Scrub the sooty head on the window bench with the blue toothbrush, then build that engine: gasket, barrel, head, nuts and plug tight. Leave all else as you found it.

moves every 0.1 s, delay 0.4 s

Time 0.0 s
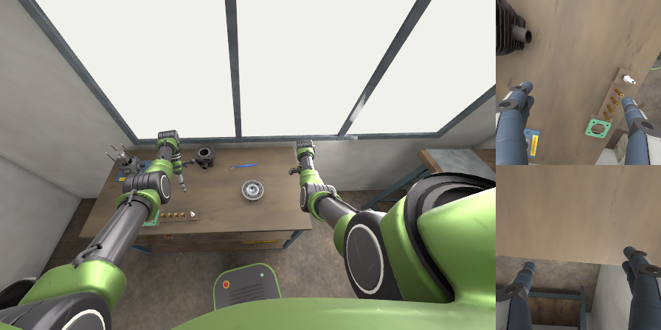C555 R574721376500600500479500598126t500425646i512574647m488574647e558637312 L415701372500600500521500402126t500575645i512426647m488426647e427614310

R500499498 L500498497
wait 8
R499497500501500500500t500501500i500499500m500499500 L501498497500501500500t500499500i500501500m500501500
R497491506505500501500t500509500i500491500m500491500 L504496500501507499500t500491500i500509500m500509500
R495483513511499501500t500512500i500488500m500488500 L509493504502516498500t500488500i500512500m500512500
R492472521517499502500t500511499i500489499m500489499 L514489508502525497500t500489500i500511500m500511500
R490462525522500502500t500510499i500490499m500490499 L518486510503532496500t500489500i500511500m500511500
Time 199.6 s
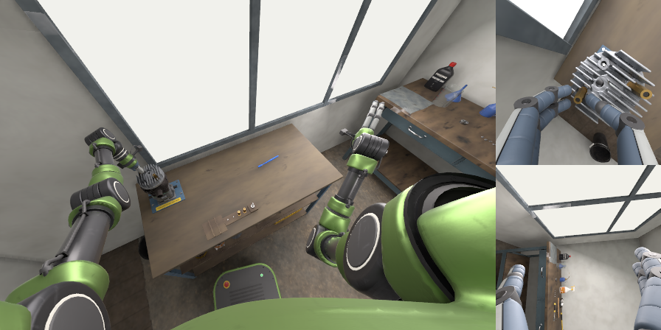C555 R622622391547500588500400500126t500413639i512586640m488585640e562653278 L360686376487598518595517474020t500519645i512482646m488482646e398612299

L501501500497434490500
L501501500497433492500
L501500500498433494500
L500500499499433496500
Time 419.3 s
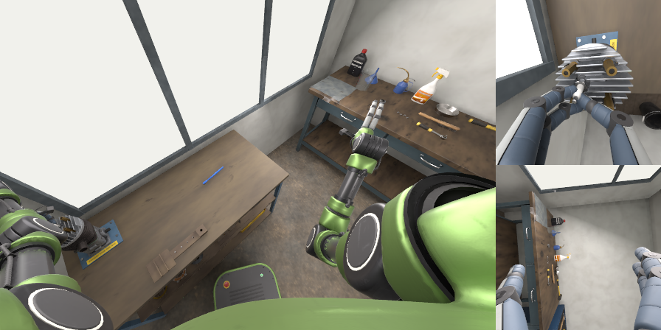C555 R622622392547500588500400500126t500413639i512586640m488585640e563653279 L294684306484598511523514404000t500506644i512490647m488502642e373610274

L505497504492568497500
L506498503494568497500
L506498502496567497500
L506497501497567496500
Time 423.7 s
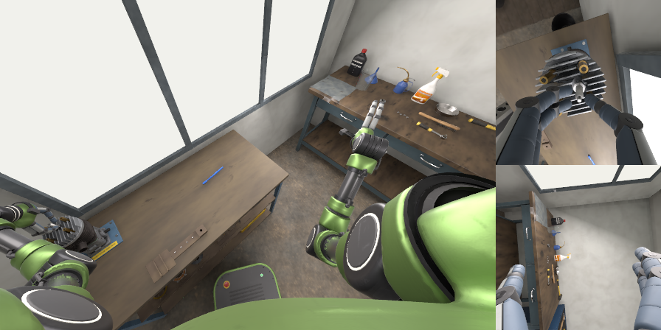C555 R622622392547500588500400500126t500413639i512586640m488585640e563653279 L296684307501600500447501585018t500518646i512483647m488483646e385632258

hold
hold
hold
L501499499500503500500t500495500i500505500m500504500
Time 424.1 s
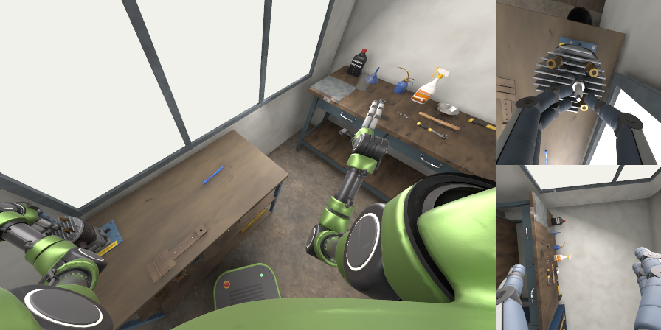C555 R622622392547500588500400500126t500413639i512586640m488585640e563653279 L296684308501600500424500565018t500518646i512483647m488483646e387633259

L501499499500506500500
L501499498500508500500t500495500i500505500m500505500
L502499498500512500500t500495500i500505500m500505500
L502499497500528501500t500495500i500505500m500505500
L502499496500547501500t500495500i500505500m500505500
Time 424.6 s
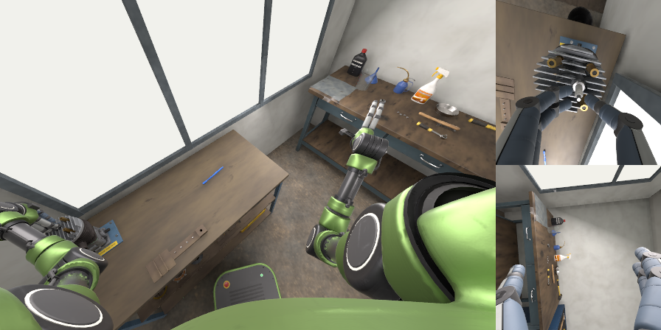C555 R622622392547500588500400500126t500413639i512586640m488585640e563653279 L296684308500600500426500567012t500515646i512486647m488486646e387633259

L502499496500561502500t500499500i500500499m500505500
L501499496501566503500t500498499i500502499m500502500
L500499496501567504500t500488494i500511495m500507496
L500499496501567506500t500478487i500520491m500514492
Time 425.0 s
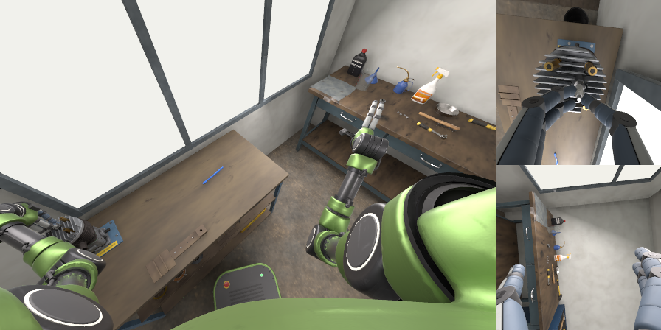C555 R622622392547500588500400500126t500413639i512586640m488585640e563653279 L296684307500600499442501581003t500510646i512490647m488491646e385632258

L500498496499567508500t500472482i500526487m500519489
L500498496498567509500
L499497496497566511500t500475485m500512493
L499497497496566512500
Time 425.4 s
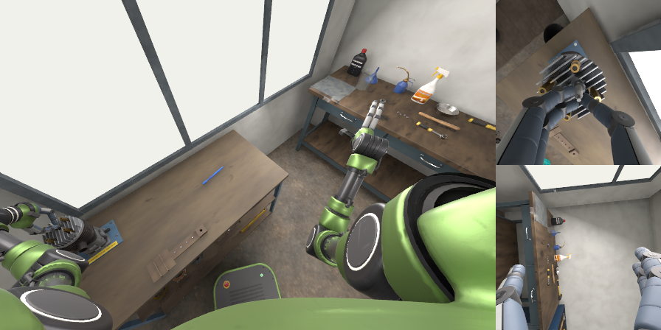C555 R622622392547500588500400500126t500413639i512586640m488585640e563653279 L296684306496600500517500599000t500508645i512490647m488497644e376623258

L498497498494566513500i500526486
L498497499491566513500
L498496500489566512500
L497496501487565511500
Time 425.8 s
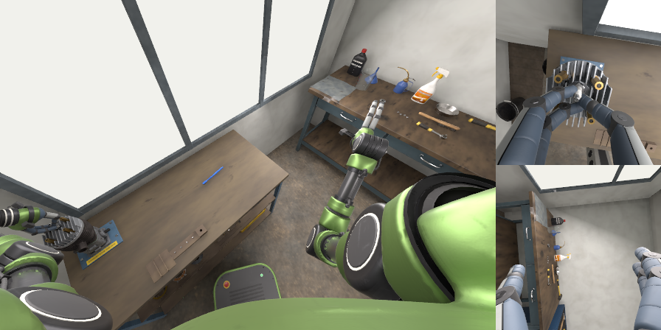C555 R622622392547500588500400500126t500413639i512586640m488585640e563653279 L296684305484599506587511548000t500506643i512490647m488502642e369613262

L497496502486565509500
L498496503485565507500
L498496504484566505500
L499496505484566502500
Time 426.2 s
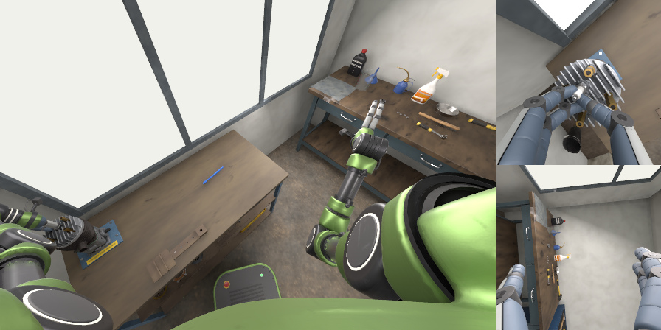C555 R622622392547500588500400500126t500413639i512586640m488585640e563653279 L295684305477597511595524480000t500506643i512490647m488502642e368608268

L500496506484566500500
L501496506484567499500
L502497506486567498500
L503497505488567497500
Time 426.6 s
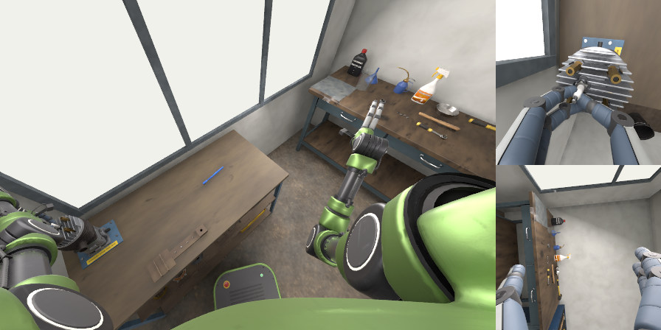C555 R622622392547500588500400500126t500413639i512586640m488585640e563653279 L294684305480597512550521416000t500506644i512490647m488502642e372609273

L504497505490567497500
L505497504492568497500
L506497503494568497500
L506497502496568497500
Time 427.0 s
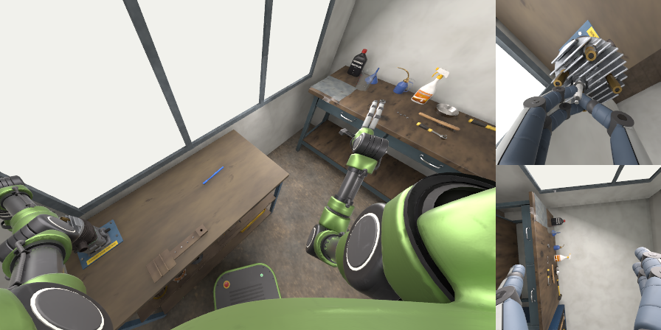C555 R622622392547500588500400500126t500413639i512586640m488585640e564653279 L294684307491599507473505404000t500507644i512491646m488502642e378616274

L506497501498567497500
L506497500499563497500
L505497500500544499500
L504497500500523500500
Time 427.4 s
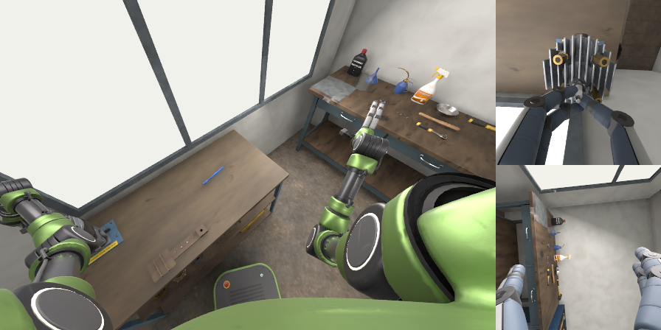C555 R623622392547500588500400500126t500413639i512586640m488585640e564653279 L295684308501600502411501454000t500507644i512491646m488502642e385627269

hold
hold
hold
L503497499501495501500t500481489i500520490m500508495
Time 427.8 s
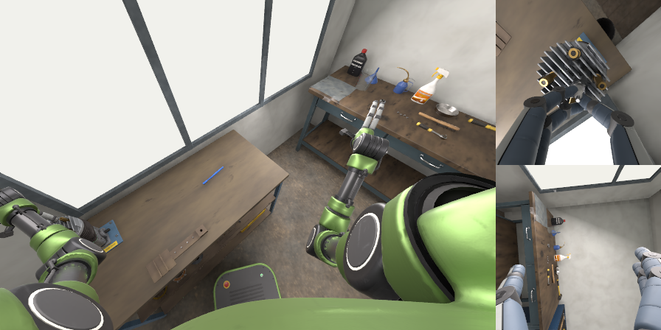C555 R622622392547500588500400500126t500413639i512586640m488585640e563653279 L295684308504600498402505520000t500507644i512491646m488502642e387631264

L502497499501488501500t500493497i500507497m500503498
L502496499501474502500t500501500i500499500m500499500
L501496499501459503500t500502500i500498500m500498500
L500497498501446505500t500502500i500497500m500497500
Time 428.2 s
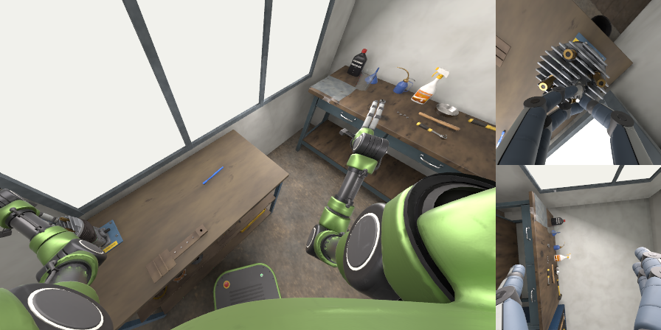C555 R622622392547500588500400500126t500413639i512586640m488585640e563653279 L295684308504600498402505522000t500507644i512491646m488502642e387631264

L499497497502437506500t500502499i500495500m500496500
L498497496503433506500t500506499i500494500m500488503
L499497495505432506500t500507500m500487504
L499496494507432506500t500506500m500488503
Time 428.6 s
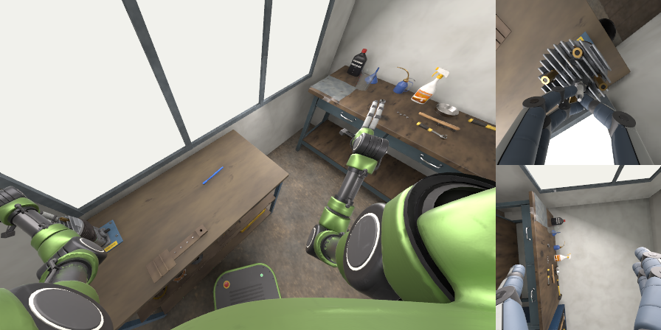C555 R622622391547500588500400500126t500413639i512586640m488585640e563653279 L295684308502600501402502480000t500511645i512489647m488500642e386629267

L500496495509433506500t500502500m500493502
L501496495511434505500m500496501
L502496495512434503500t500499500
L502496494514434502500
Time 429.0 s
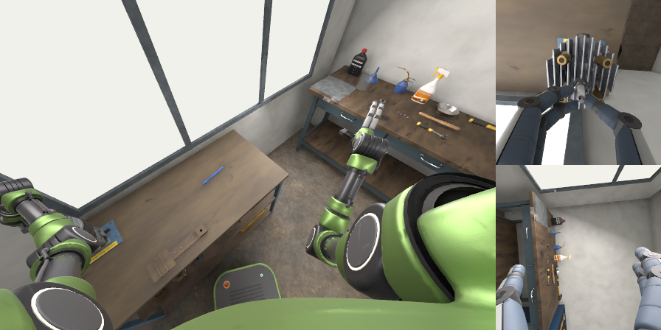C555 R622622391547500588500400500126t500413639i512586640m488585640e563653279 L294684307495600505439501421014t500518645i512484647m488489645e380620273

L503496494515435501500m500499500
L504498494515435499500
L504498495515435496500
L504498496515435493500
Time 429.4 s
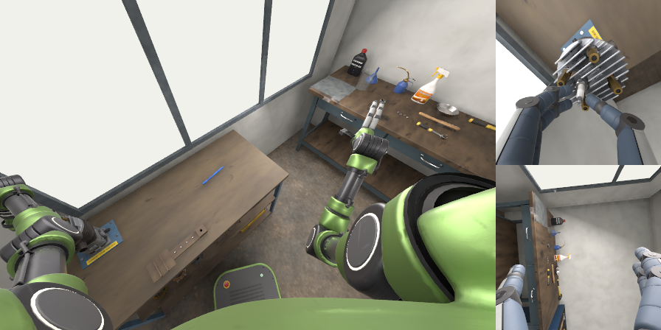C555 R622622392547500588500400500126t500413639i512586640m488585640e563653279 L294683306483598510515512402018t500519645i512483647m488484646e373611274

L504499497514435491500
L504500498512435489500
L504501500510435488500
L504500500509435487500
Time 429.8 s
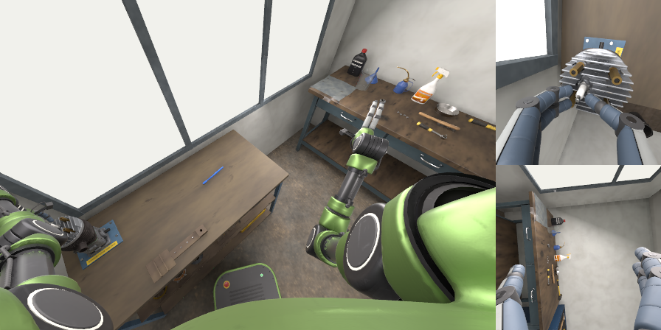C555 R622622392547500588500400500126t500413639i512586640m488585640e563653279 L294682305476596511579526445018t500518645i512483647m488483646e370609269

L504501501507435487500
L504500501506434487500
L503500502504434488500
L503500502503433490500
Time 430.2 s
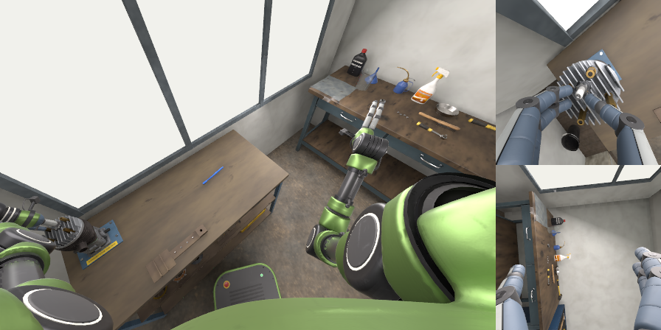C555 R622622392547500588500400500126t500413639i512586640m488585640e563653279 L295683305481598507596517522018t500518645i512483647m488483646e368610264

L503500503502433492500
L503500503502433494500
L502499503501434496500
L501499503501434498500
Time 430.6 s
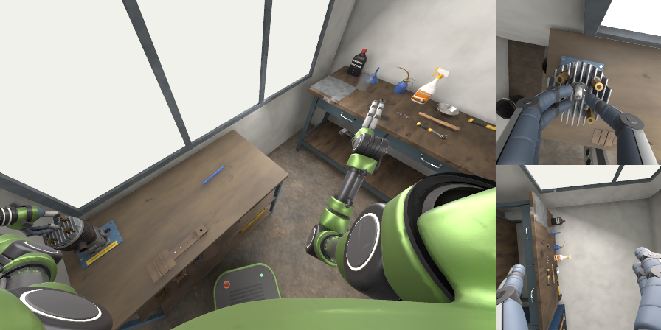C555 R622622392547500588500400500126t500413639i512586640m488585640e563653279 L296683306492600502552502585018t500518645i512483647m488483646e373619259

L500499503500436499500
L500499503501450500500
L500499502501467500500
L501499501500483500500
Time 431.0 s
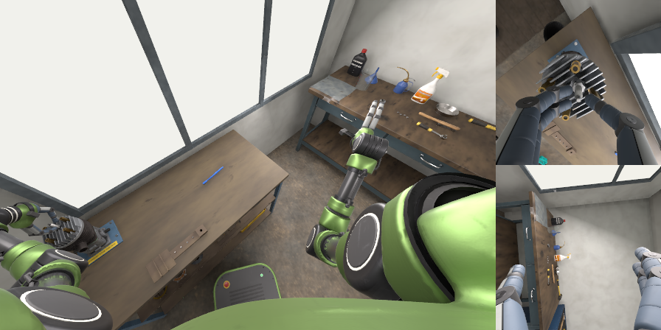C555 R622622392547500588500400500126t500413639i512586640m488585640e563653279 L296684307500600499464501593018t500518645i512483647m488483646e383630258

L501499499
hold
hold
hold
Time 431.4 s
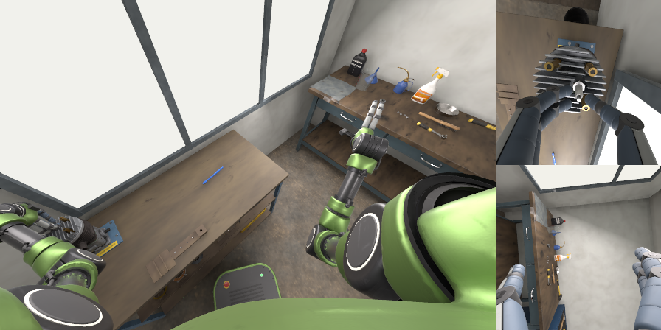C555 R622622392547500588500400500126t500413639i512586640m488585640e563653279 L296684308501600500425500566018t500518645i512483647m488483646e387633259

L501499499500503500500t500497500i500504500m500503500
L501499499500506500500t500496500i500505500m500504500
L501499499500508500500t500496500i500505500m500504500
L502499499501512500500t500496500i500505500m500504500
